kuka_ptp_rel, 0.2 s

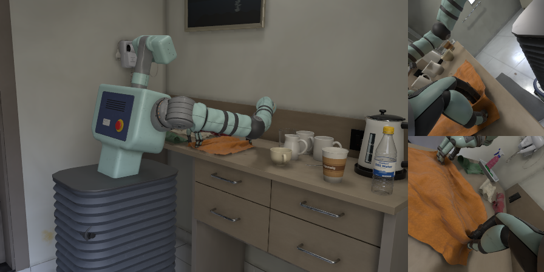R joints 80 41 -42 66 121 -92 -27, 641 -116 869, 7 -1 -100, 7 100 0, 0, tips 12 36 105, 20 43 106, 4 41 106. L joints 73 56 -55 121 107 -72 8, 426 48 852, 0 0 -100, -4 100 0, 24, tips 13 -24 103, 17 -61 105, 3 -61 104. Torso joints 152. Base. Camera -782 -1291 1259, 68 71 -20, 73 -69 2

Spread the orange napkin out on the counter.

L: PTP_REL {A1 -0.18, A2 0.45, A3 0.17, A4 0.22, A5 0.26, A6 0.04, A7 -0.27}
L: GRIP(19.3)
L: SET_thumb({thumb_x 0.0, thumb_y 1.9, thumb_z 0.9})
L: SET_index({index_x 0.3, index_y 0.9, index_z 0.2})
L: SET_middle({middle_x 0.0, middle_y 1.3, middle_z 0.1})
